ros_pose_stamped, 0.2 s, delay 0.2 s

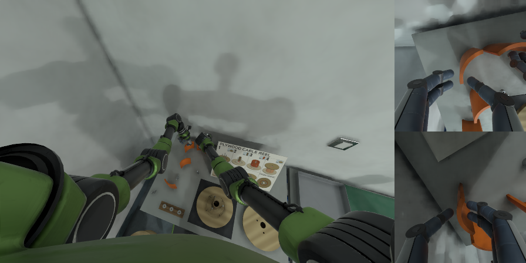R 605 38 92, 6 12 -99, -89 46 0, 24, tips 0 -21 145, 12 20 147, -12 20 147. L 591 176 124, 1 0 -100, -43 -90 0, 24, tips 0 21 146, 12 -20 146, -12 -20 147. Base. Camera 106 12 1033, 55 9 -83, 15 -99 0
right_pose: {position: {x: 0.6052, y: 0.0377, z: 0.0916}, orientation: {x: -0.518, y: 0.852, z: 0.035, w: 0.058}}
right_gripper: {position: 0.0235}
right_thumb: {thumb_x: 0.0000, thumb_y: -0.0209, thumb_z: 0.1453}
right_index: {index_x: 0.0115, index_y: 0.0198, index_z: 0.1468}
right_middle: {middle_x: -0.0115, middle_y: 0.0198, middle_z: 0.1468}
left_pose: {position: {x: 0.5909, y: 0.1763, z: 0.1238}, orientation: {x: -0.976, y: 0.219, z: -0.003, w: 0.001}}
left_gripper: {position: 0.0239}
left_thumb: {thumb_x: 0.0000, thumb_y: 0.0212, thumb_z: 0.1457}
left_index: {index_x: 0.0115, index_y: -0.0199, index_z: 0.1463}
left_middle: {middle_x: -0.0115, middle_y: -0.0197, middle_z: 0.1466}
base: {forward: 0.0000, left: 0.0000, turn_left: 0.000}

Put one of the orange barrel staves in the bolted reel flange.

right_pose: {position: {x: 0.6053, y: 0.0376, z: 0.0916}, orientation: {x: -0.518, y: 0.853, z: 0.035, w: 0.058}}
right_gripper: {position: 0.0072}
right_thumb: {thumb_x: 0.0000, thumb_y: -0.0128, thumb_z: 0.1453}
right_index: {index_x: 0.0115, index_y: 0.0102, index_z: 0.1469}
right_middle: {middle_x: -0.0115, middle_y: 0.0102, middle_z: 0.1469}
left_pose: {position: {x: 0.5911, y: 0.1763, z: 0.1238}, orientation: {x: -0.976, y: 0.219, z: -0.002, w: 0.001}}
left_gripper: {position: 0.0240}
left_thumb: {thumb_x: 0.0000, thumb_y: 0.0213, thumb_z: 0.1456}
left_index: {index_x: 0.0115, index_y: -0.0194, index_z: 0.1471}
left_middle: {middle_x: -0.0115, middle_y: -0.0193, middle_z: 0.1466}
base: {forward: -0.0001, left: 0.0000, turn_left: 0.000}
